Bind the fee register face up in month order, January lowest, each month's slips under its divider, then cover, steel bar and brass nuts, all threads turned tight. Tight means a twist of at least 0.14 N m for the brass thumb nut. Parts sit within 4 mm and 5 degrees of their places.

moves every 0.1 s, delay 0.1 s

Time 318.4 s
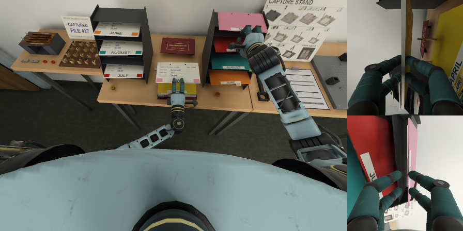C567 R577590381510527596503404527012t519486631i519514631m481514631r481486631e603594261 L505623346502492600500600508000t518507629i519491631m481491631r481506630e439616251 E504567

hold
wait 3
R498500499 L498499499
R496500499 L497499500
hold
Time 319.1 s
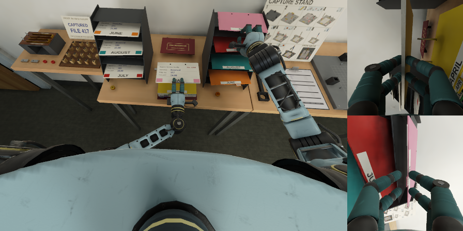C567 R577590382510527596503404527012t519486631i519514631m481514631r481486631e602594262 L505623346502492600500600508000t518507629i519491631m481491631r481506630e439616251 E504567

hold
Lt500488495i500528483m500528482r500479489
hold
hold
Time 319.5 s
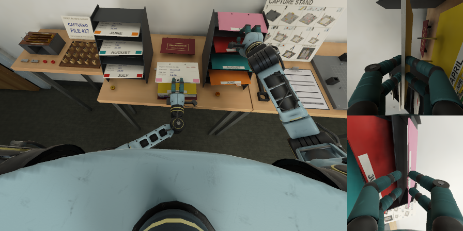C567 R577591382510527596503404527012t519486631i519514631m481514631r481486631e602594262 L504623347502492600500600508000t518507629i519491631m481491631r481506630e439616251 E504567

L499503499501501500500
L499507499502501499500
L500510499
L500511498502500499500
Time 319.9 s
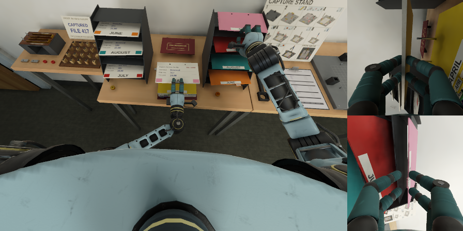C567 R576591382510527596503404527012t519486631i519514631m481514631r481486631e602594262 L504624347502491600500600509000t518507629i519491631m481491631r481507630e439616252 E504567

L500510498
L499509499
L499508499
L499508499
